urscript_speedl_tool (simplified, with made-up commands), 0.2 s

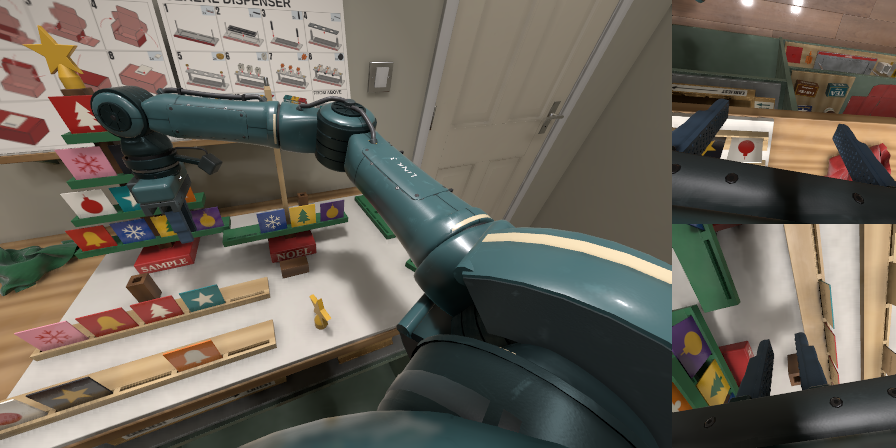R -288 267 342, -1 100 -1, 32 -1 -95, 24. L -443 294 -79, -17 97 19, -96 -12 -25, 110. Base. Head -44 36. Camera 439, 0 59 81, 100 0 0

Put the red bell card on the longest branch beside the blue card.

right: speedl(in_tool([-0.195, 0.127, 0.050, -0.02, -0.03, 0.01]), a=5)
right: rq_move(199)
left: speedl(in_tool([0.000, 0.000, 0.000, 0.00, 0.00, 0.00]), a=5)
left: rq_move(0)
set_base([0.000, 0.000, 0.00])
set_head([0.00, 0.00])
